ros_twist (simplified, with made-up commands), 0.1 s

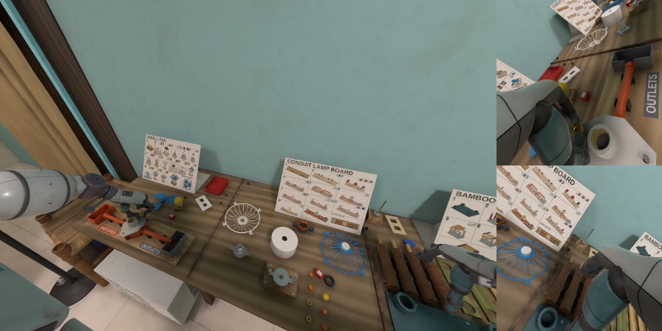R 494 -430 990, -7 0 -100, 100 0 -7, 119, tips 21 -14 152, 30 130 154, 6 130 154. L 436 698 865, 1 1 -100, -71 71 0, 9, tips 25 -37 133, 26 -76 135, 9 -56 79. Base. Camera 125 29 1552, 76 27 -60, 34 -94 0

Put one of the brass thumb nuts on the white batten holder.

right_twist: {linear: {x: 0.000, y: 0.000, z: 0.000}, angular: {x: 0.00, y: 0.00, z: 0.00}}
right_gripper: {position: 0.119}
right_thumb: {thumb_x: 0.000, thumb_y: 0.000, thumb_z: 0.000}
right_index: {index_x: 0.000, index_y: 0.000, index_z: 0.000}
right_middle: {middle_x: 0.000, middle_y: 0.000, middle_z: 0.000}
left_twist: {linear: {x: 0.007, y: 0.005, z: -0.024}, angular: {x: 0.00, y: 0.00, z: 0.00}}
left_gripper: {position: 0.000}
left_thumb: {thumb_x: 0.000, thumb_y: 0.000, thumb_z: 0.000}
left_index: {index_x: 0.000, index_y: 0.000, index_z: 0.000}
left_middle: {middle_x: 0.000, middle_y: 0.000, middle_z: 0.000}
cmd_vel: {linear: {x: 0.000, y: 0.000}, angular: {z: 0.00}}
